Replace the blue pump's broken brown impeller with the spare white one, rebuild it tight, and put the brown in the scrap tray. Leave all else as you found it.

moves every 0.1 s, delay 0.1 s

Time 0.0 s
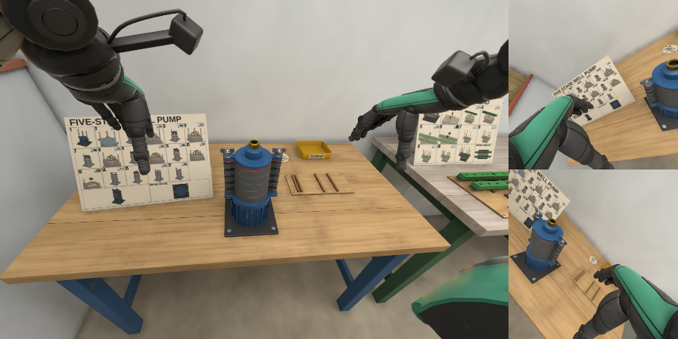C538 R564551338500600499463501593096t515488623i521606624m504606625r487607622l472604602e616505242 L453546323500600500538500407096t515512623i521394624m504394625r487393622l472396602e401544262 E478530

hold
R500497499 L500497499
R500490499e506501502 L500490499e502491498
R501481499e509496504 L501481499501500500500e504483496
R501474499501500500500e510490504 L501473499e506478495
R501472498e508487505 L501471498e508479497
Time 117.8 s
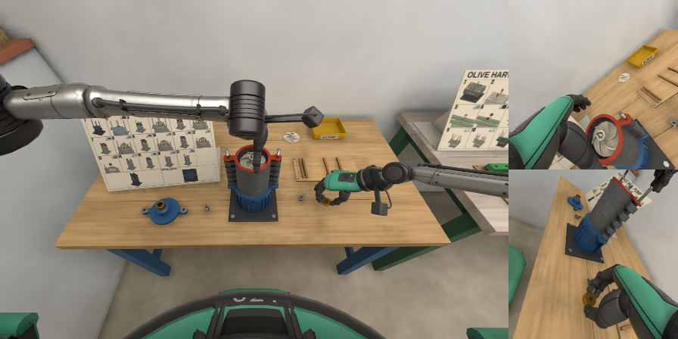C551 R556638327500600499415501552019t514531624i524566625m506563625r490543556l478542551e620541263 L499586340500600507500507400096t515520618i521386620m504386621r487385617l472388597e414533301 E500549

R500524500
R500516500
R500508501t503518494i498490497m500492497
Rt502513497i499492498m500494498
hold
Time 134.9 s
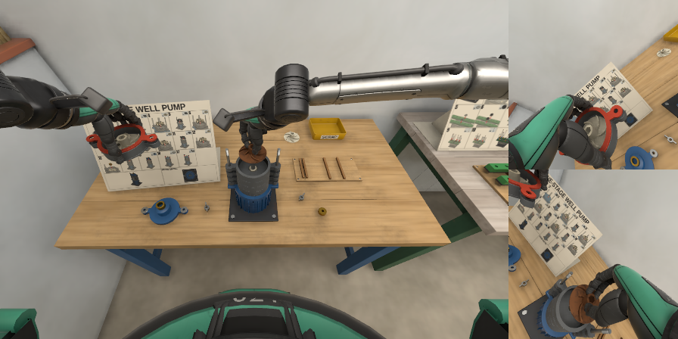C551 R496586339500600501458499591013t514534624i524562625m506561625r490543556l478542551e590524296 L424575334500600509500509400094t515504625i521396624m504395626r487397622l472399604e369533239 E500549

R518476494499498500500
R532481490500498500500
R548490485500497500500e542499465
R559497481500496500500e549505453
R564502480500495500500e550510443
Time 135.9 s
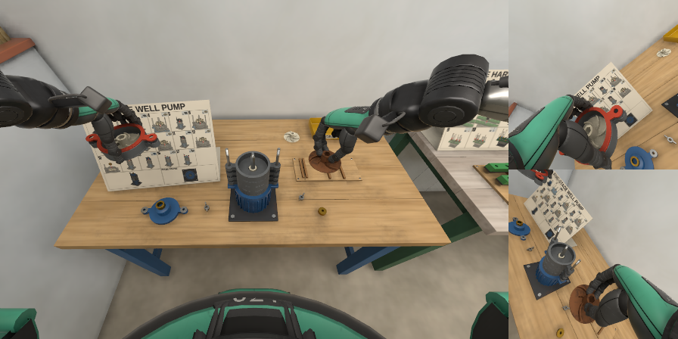C551 R542582324500600501447499585013t514534624i523562625m506561625r490543556l478542551e624530252 L424575334500600509500509400094t515504625i521396624m504395626r488397622l472399604e369533239 E500549

R504555488499495500500
R495562490499495500500
R491565491500495499500
R490565491500496499500e494512521
R490564490500496500500e492512524
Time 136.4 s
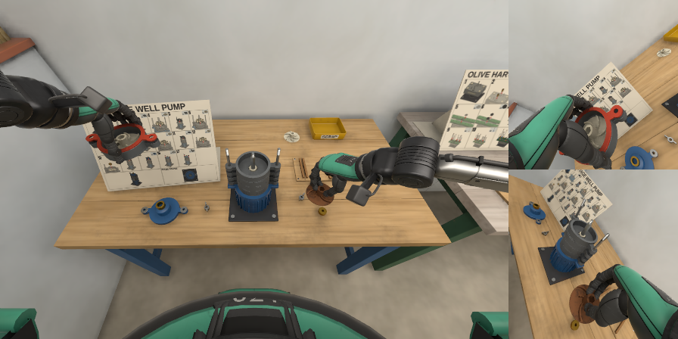C551 R541610319500600500440500580013t514534624i523562625m506561625r490543556l478542551e624535253 L424575334500600509500509400094t515504625i521396624m504395626r488397622l472399604e369533239 E500549

R491563490501496500500e490517524
R493558492501497500500e489521521
R494551494500498500500e489522518
R497540497
R499532499501499500500
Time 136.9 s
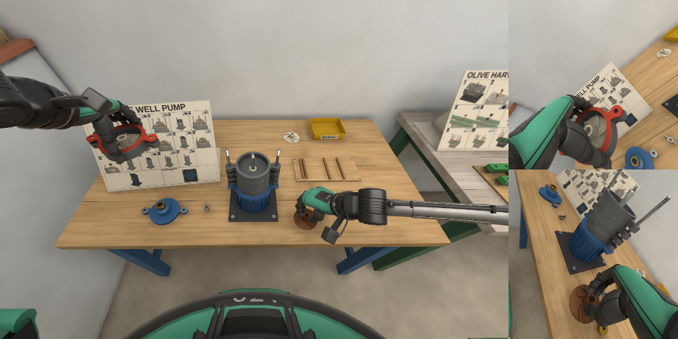C551 R537639314500600499436501577013t514534624i523562625m506561625r490543556l478542551e619544264 L424575334500600509500509400094t515504625i521396624m504395626r488397622l472399604e369533239 E500549

R500521500
R500514500
R500507500
hold
hold
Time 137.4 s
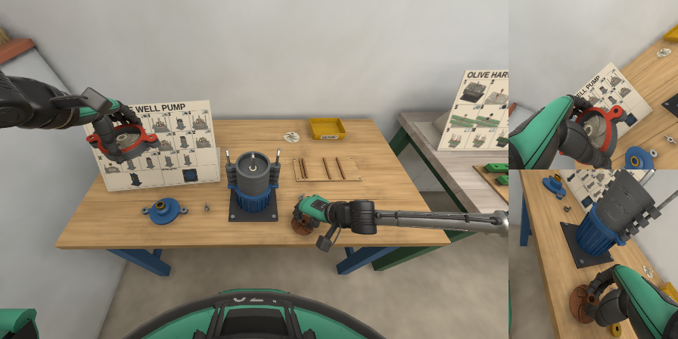C551 R537648314500600500436500577013t514534624i523562625m506561625r490543556l478542551e616550267 L424575334500600509500509400094t515504625i521396624m504395626r488397622l472399604e369533239 E500549

hold
R500500500
R500503500
R500505500
R501506500t500512497i499493498
R501506500
R500506500
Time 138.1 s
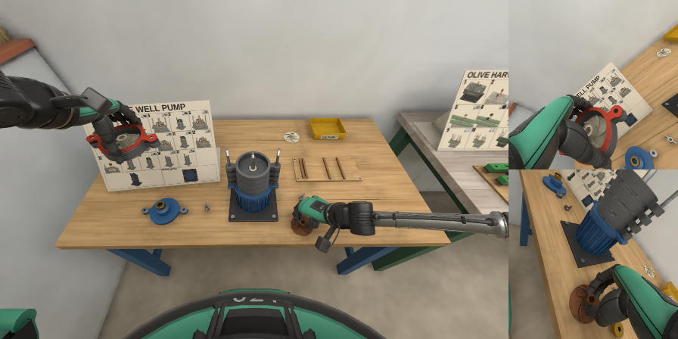C551 R537650315500600500436500577013t514533624i523561625m506561625r490543556l478542551e616551267 L424575334500600509500509400094t515504625i521396624m504395626r488397622l472399604e369533239 E500549

R500499499
Rt501514496
hold
hold
hold
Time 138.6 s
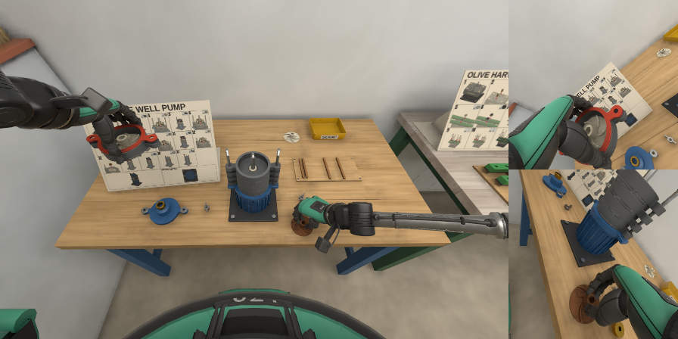C551 R537650314500600500436500577013t513533624i524561625m506560625r490543556l478542551e616551267 L424576334500600509500509400094t515504625i521396624m504395626r488397622l472399604e369533239 E500549

hold
Rt501510497i499496499m500496498
Rt500503500i500499500m500499500
Rt500499500i500501500m500501500
Rt500499500i500501500m500501500 Lt500484502i500504501m499509501r500505501
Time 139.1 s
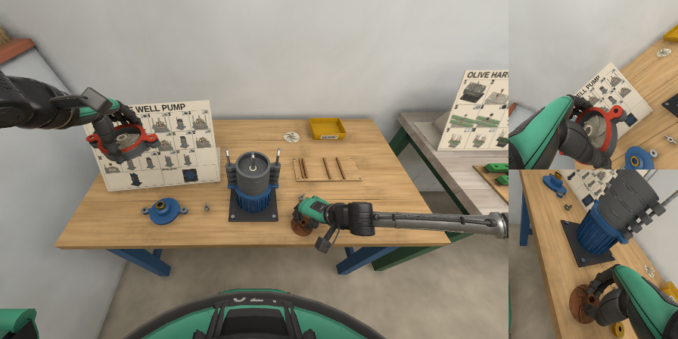C551 R537650314500600500436500577015t513532625i524562625m505561625r490543556l478542551e616551267 L424575334500600509500509400094t515504625i521396624m504395626r488397622l472399604e369533239 E500549

Rt500498500i500502500m500502500
Rt500498500i500502500m500502500
Rt501493500i500506500m500506500r500499502l500499501
Rm500506500r500498504l501498503
Rr501497505l501498506
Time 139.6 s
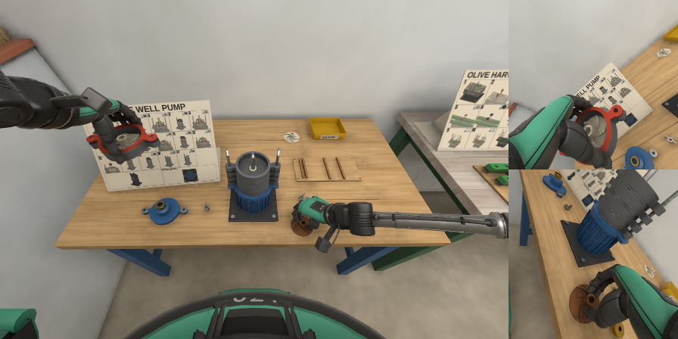C551 R537650314500600500436500577027t514526625i524567625m506567625r490542558l478541552e616551267 L424575334500600509500509400094t516503625i521396624m503395626r487397622l472399604e369533239 E500549

Ri500502500m501502500r500499506l500499504
Rl500500502
Rr500500504l500500502
Rr500500502 Lt498485502i499504501m501509501
Rt501500499r500500502
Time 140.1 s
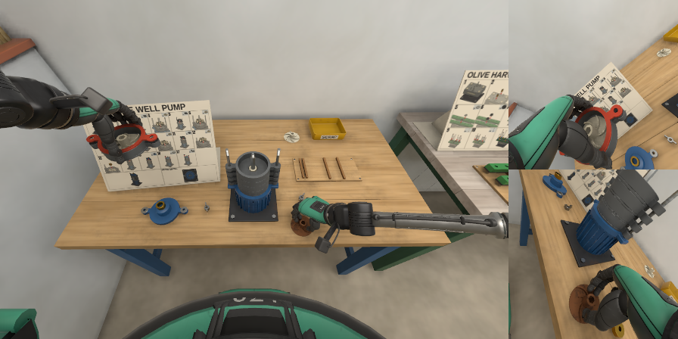C551 R537650314500600500436500577030t514524625i524569625m506569625r490540564l478540557e616551267 L424575334500600509500509400094t516503625i521396624m503395626r487397622l472399604e369533239 E500549

Rl500500501
Rt501500500r500500501
Rl501500501
R500499500
R500494500
R501487500l500499501
R506478503500502501500 Lt497484502i500504501r502505501
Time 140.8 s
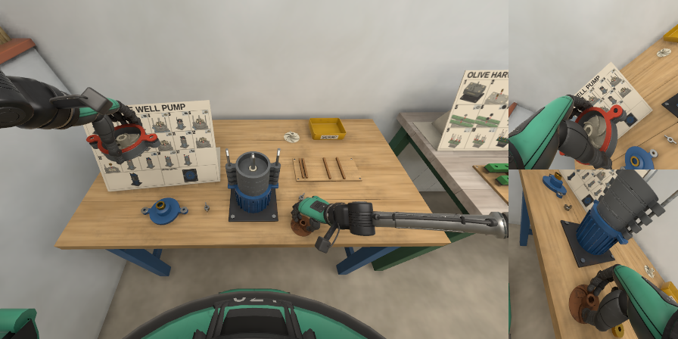C551 R537648314500600500436500577030t515524625i524569625m507569625r490541566l479540559e616550266 L424575334500600509500509400094t515504625i521396624m504395626r487397622l472399604e369533239 E500549

R513472507500504501500t500498500i500502500m500503500
R527473514500509500500
R541478521500513500500
R553484527499517500500
R559487531499518500500
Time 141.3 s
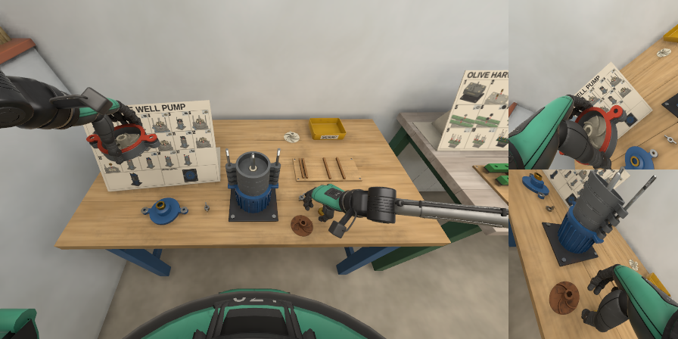C551 R547637320500600501445499583034t515522625i524571625m507572625r490540566l478539560e621544259 L424575334500600509500509400094t514504625i521396624m504395626r488397622l472399604e370533239 E500549

R561489532500519500500
R561488532500520500500
R561488531500520500500
R561488531500519500500e502493496
R559489530500518500500e500494502
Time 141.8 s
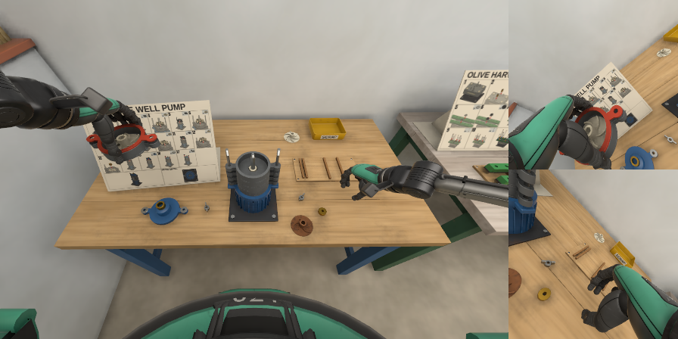C551 R577631336499600500475500597035t515522625i524571625m507572625r490540566l478539560e624539251 L424575334500600509500509400094t514504625i521396624m504395626r488397622l472399604e369533239 E500549

R553490528501517500500
R540493520500513499500 Lt500484502r500505501
R527495513500508499500
R513497507500504499500
hold
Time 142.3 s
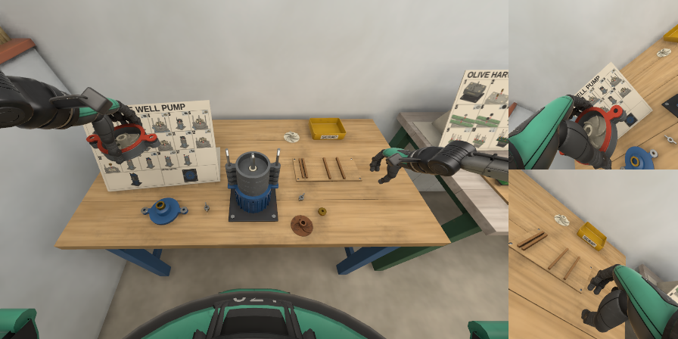C551 R601627348499600500500500600035t515522625i524571625m507572625r490540566l478539560e624538252 L424575334500600509500509400094t515504625i521396624m504395626r487397622l472399604e369533239 E500549

hold
hold
hold
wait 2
B500500502
B501500504
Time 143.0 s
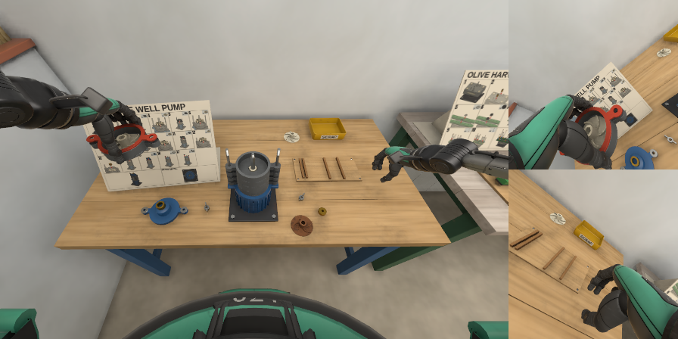C551 R602627349500600500502500600035t515522625i524571625m507572625r490540566l478539560e624538253 L424575334500600509500509400094t515504625i521396624m504395626r487397622l472399604e369533239 E500549

B502500506
B502499507
B502499509
B503499510
B503500512
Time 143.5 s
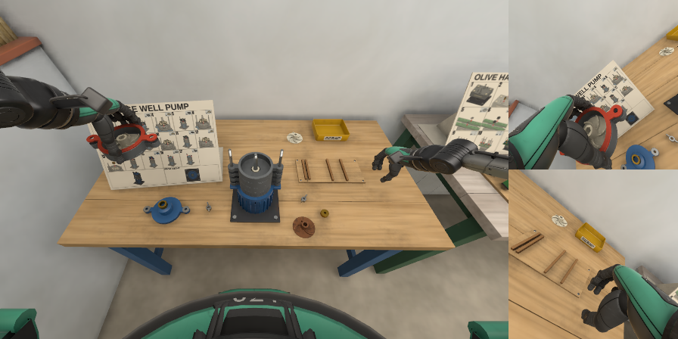C551 R602627349500600500502500600035t515522625i524571625m507572625r490540566l478539560e624538253 L424576334500600509500509400094t515504625i521396624m504395626r487397622l472399604e370533239 E500549

B503500513
Lt498485502r501505501 B504500515
B505499516
B504499517
B504499517
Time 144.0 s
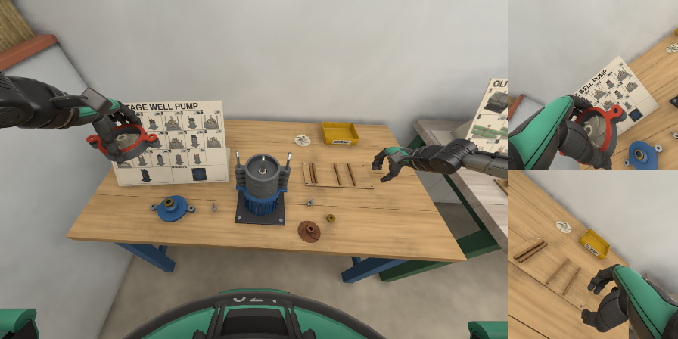C551 R602627349500600500502500600035t515522625i524571625m507572625r490540566l478539560e624538253 L424575334500600509500509400094t515504625i521396624m504395626r487397622l472399604e370533239 E500549

B505499518
B505499519
B505499519
B505499519
B505499518
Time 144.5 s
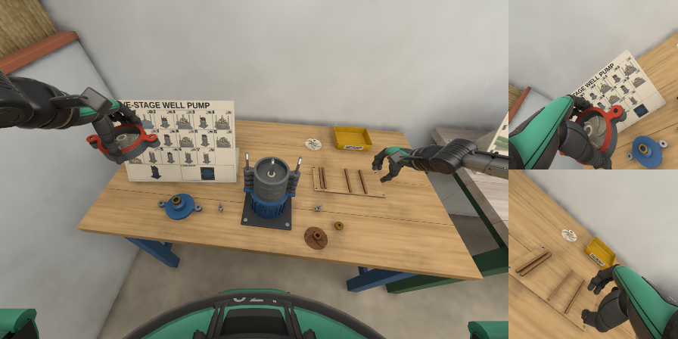C551 R602627349500600500502500600035t515522625i524571625m507572625r490540566l478539560e624538253 L424575334500600509500509400094t515504625i521396624m504395626r487397622l472399604e369533239 E500549

B504499518
R500499499 B505499518
B505499517
B504499516
B503499515
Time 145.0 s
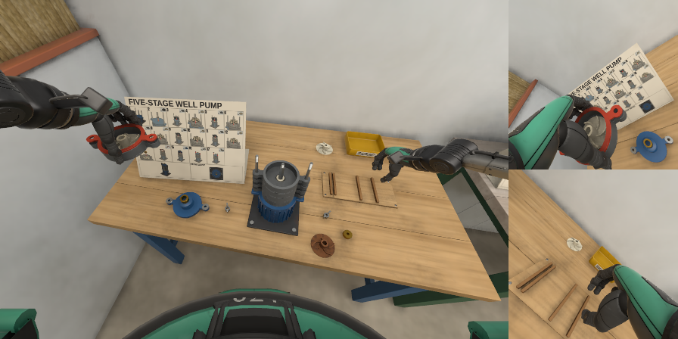C551 R602627349500600500502500600035t515522625i524571625m507572625r490540566l478539560e624538253 L424575334500600509500509400094t515504625i521396624m504395626r487397622l472399604e369533240 E500549

B504500514
B504500512
B503499511
B502499509
B502500508
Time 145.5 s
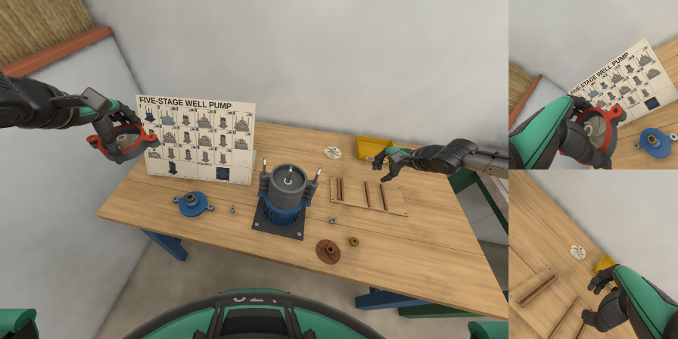C551 R602627348500600500502500600035t515522625i524571625m507572625r490540566l478539560e624538253 L424576334500600509500509400094t515504625i521396624m504395626r487397622l472399604e370533239 E500549

B501500506
B501500504
hold
B501500501
B500499503
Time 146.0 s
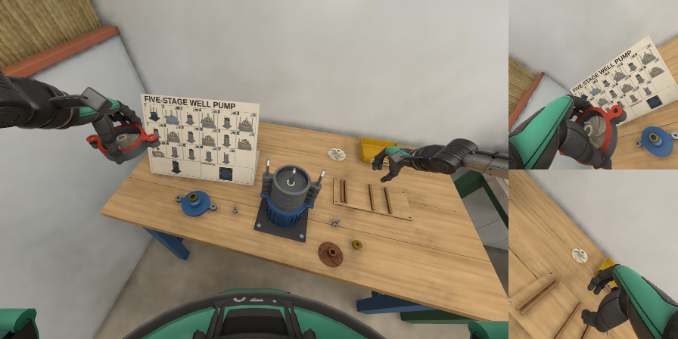C551 R602627349500600500502500600035t515522625i524571625m507572625r490540566l478539560e624538253 L424575334500600509500509400094t515504625i521396624m504395626r487397622l472399604e369533239 E500549

B501499505
B502500507
B503500509
B503499512
B503499514
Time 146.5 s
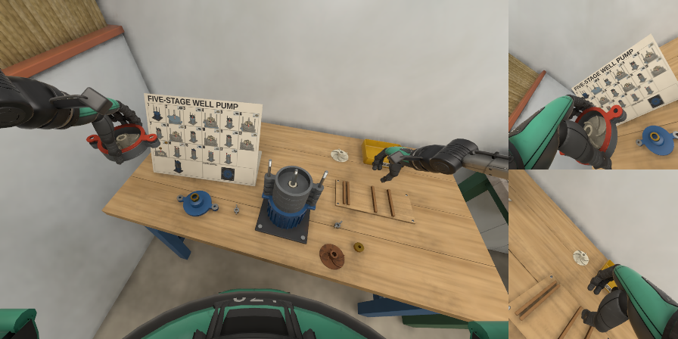C551 R602627349500600500502500600035t515522625i524571625m507572625r490540566l478539560e624538253 L424575334500600509500509400094t515504625i521396624m504395626r487397622l472399604e369533240 E500549

B504499515
B504499516
B505499518
B505500519
B505499518
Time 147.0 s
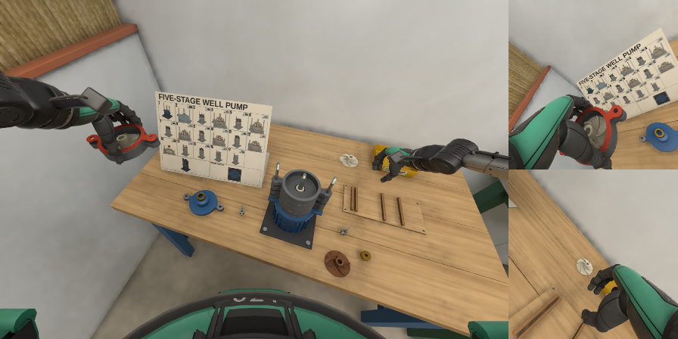C551 R602627349500600500502500600035t515522625i524571625m507572625r490540566l478539560e624538253 L424575334500600509500509400094t515504625i521396624m504395626r487397622l472399604e369533239 E500549

B504499518
B504499517
B504500517
B504499515
B504499514
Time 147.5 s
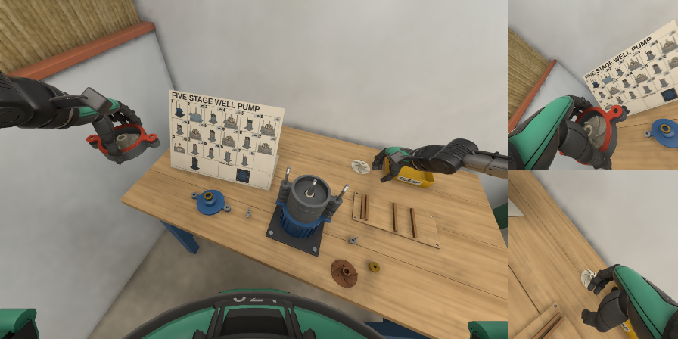C551 R602627349500600500502500600035t515522625i524571625m507572625r490540566l478539560e623538254 L424575334500600509500509400094t515504625i521396624m504395626r487397622l472399604e369533239 E500549

B503499511
B503500509
B502500507
B501500505
hold
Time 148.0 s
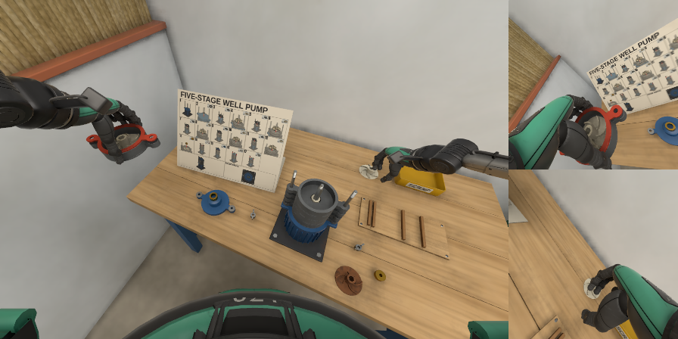C551 R602627348500600500502500600035t515522625i524571625m507572625r490540566l478539560e624538253 L424575334500600509500509400094t515504625i521396624m504395626r487397622l472399604e369533239 E500549

hold
hold
hold
hold
R505501506500503500500
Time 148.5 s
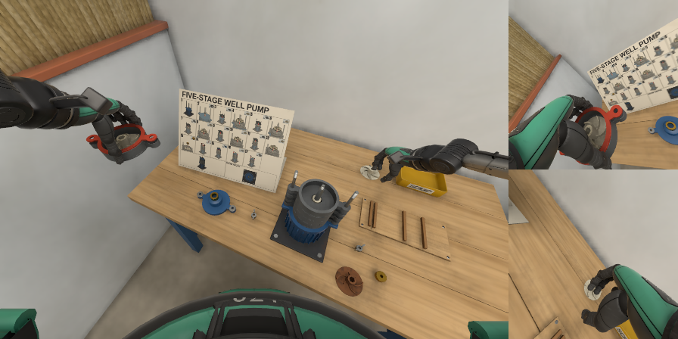C551 R602627349500600500502500600035t515522625i524571625m507572625r490540566l478539560e624538253 L424575334500600509500509400094t515504625i521396624m504395626r487397622l472399604e369533239 E500549

R511503514500506500500
R519507526500510500500
R526510535500514500500
R529513540500516500500
R529514539500515500500
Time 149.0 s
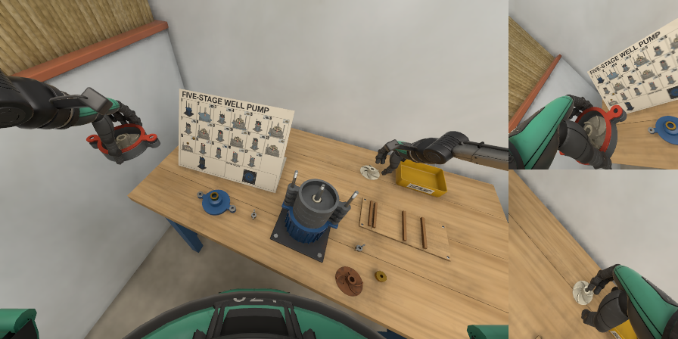C551 R610630360499600499518501598035t515522625i524571625m507572625r490540566l478539560e621539261 L424575334500600509500509400094t515504625i521396624m504395626r487397622l472399604e369533239 E500549

R522517530501512499500
R515520519501508499500
R507518508501504499500
R503514503
R501507500
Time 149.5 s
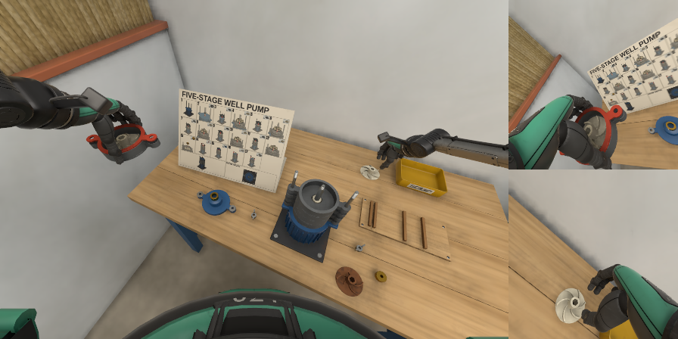C551 R618639371499600500532500595035t515522625i524571625m507572625r490540566l478539560e612546275 L424575334500600509500509400094t515504625i521396624m504395626r487397622l472399604e369533239 E500549

hold
hold
R500500500
hold
R497503500
R493506500500499500500
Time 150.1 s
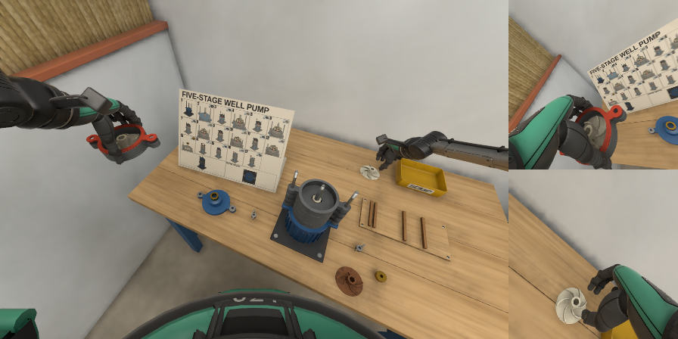C551 R618641371500600500532500595035t515522625i524571625m507572625r490540566l478539560e611547276 L424575334500600509500509400094t515504625i521396624m504395626r487397622l472399604e369533239 E500549

R490511500e495502506
R491514500500499500500
R495515501
R498516500
R500513500
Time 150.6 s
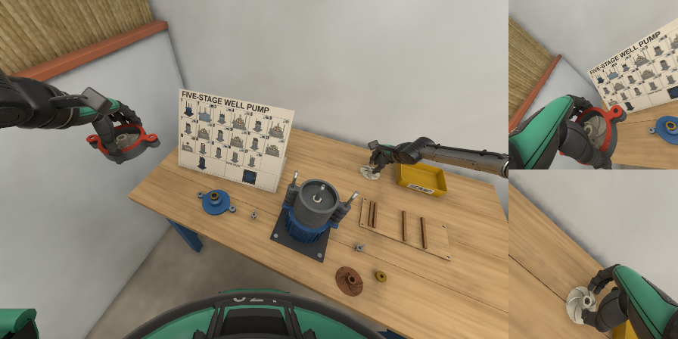C551 R615647371500600500531500595035t515522625i524571625m507572625r490540566l478539560e609549278 L424575334500600509500509400094t515504625i521396624m504395626r487397622l472399604e369533239 E500549

R500509500
R500504500
hold
hold
Rt500504500i500497500m500498500
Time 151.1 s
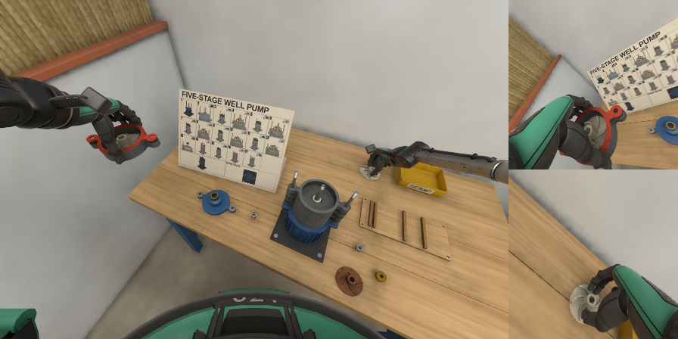C551 R615650371500600500531500595035t515522625i524571625m507572625r490540566l478539560e607552279 L424575334500600509500509400094t515504625i521396624m504395626r487397622l472399604e369533239 E500549

Rt500506500i500495500m500496500
Rt500506500i500495500m500496500
Rt500505500i500495500m500495500
Rt500505500i500495500m500496500
Rt500505500i500495500m500496500
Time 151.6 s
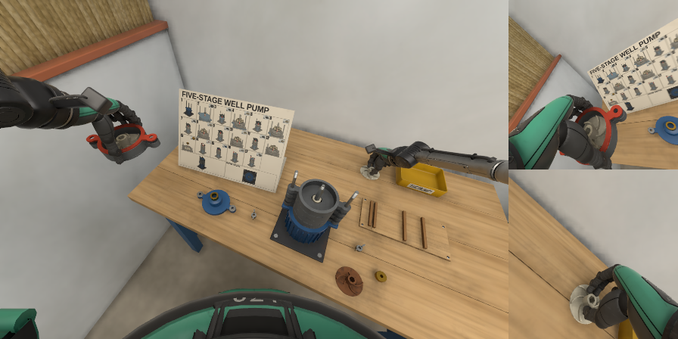C551 R615650371500600500531500595020t515530625i524564625m506566625r490540566l478539560e607552279 L424575334500600509500509400094t515504625i521396624m504395626r487397622l472399604e369533239 E500549

Rt500505500i500495500m500495500
Rt500503500i500495500
Rt500502499i500499499m499500500
Rt501508498i499497499m500498499r500500499l501500499
Rt501514496i499495498m500496498r500500497l501500497
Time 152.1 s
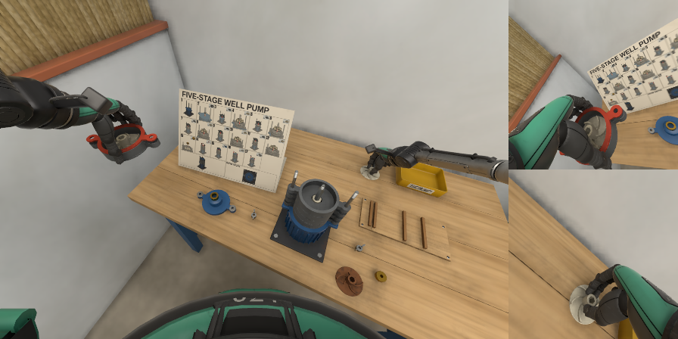C551 R615650371500600500531500595015t515532625i524561625m506563625r490540566l479539559e607552279 L424575334500600509500509400094t515504625i521396624m504395626r487397622l472399604e369533239 E500549

Rt501515495i499493498m500494497
Rr500500497l501500497
Rt501514496i498492498m500492497r500500497l501501497
hold
Rr500500497l500500498
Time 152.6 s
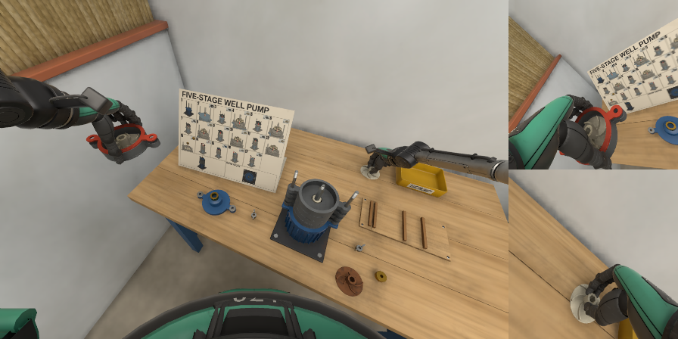C551 R615650371500600500531500595012t516534624i524560625m506563625r490540561l479539555e607552279 L424575334500600509500509400094t515504625i521396624m504395626r487397622l472399604e369533239 E500549

Rr500500497l500500498
Rt500510497i499496498m499494498l500500498
R500496500r500501498l500501498
R500492500
R501483500r500501498l500501499
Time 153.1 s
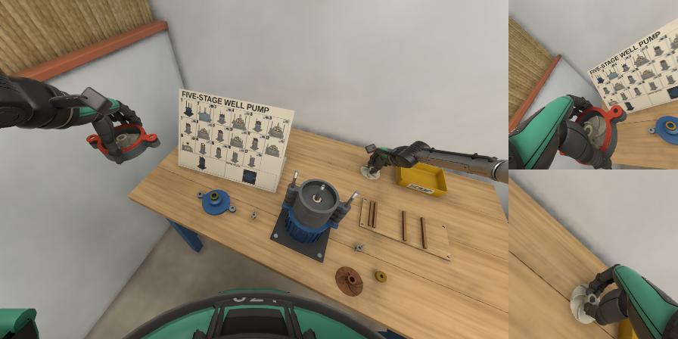C551 R615650371500600500531500595013t516534625i524560625m506563625r490541558l479540552e607551279 L424575334500600509500509400094t515504625i521396624m504395626r487397622l472399604e369533239 E500549

R500474499
R500463500
R499456499r499502499l500501499
R496451498499499500500t500511497i499495499e514476485
R491451497499497500500t500512496i499494499m500493498l500501500e513478484
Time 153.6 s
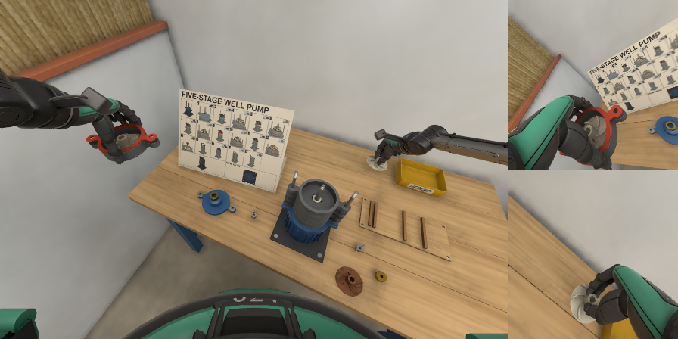C551 R614631371500600500531500595012t516534625i524560625m506563625r490543556l478542551e614542273 L424575334500600509500509400094t515504625i521396624m504395626r487397622l472399604e369533239 E500549

R480452495500495500500t500514495i499493498m500492497e512480483
R469455491500493500500
R459455489499491501500
R454457488499490501500i499495498
R451457487499489500500
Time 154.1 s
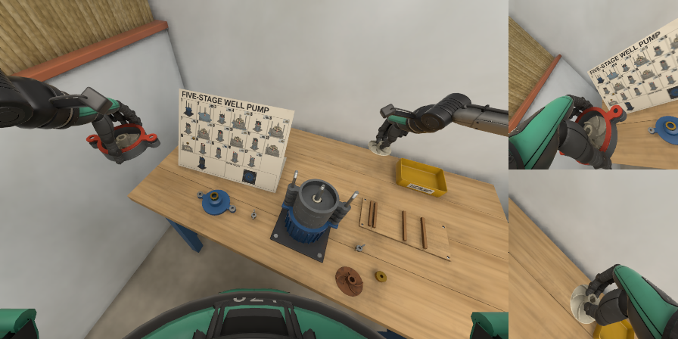C551 R601609367500600500520500598011t516535624i524559625m506563625r490543556l478542551e619535266 L424575334500600509500509400094t515504625i521396624m504395626r487397622l472399604e369533239 E500549

R451458487499489500500
R451457487499489500500
R452457487499489501500e499488502
R451457487499489501500t499513495e498486504
R452458487500489501500e497487507
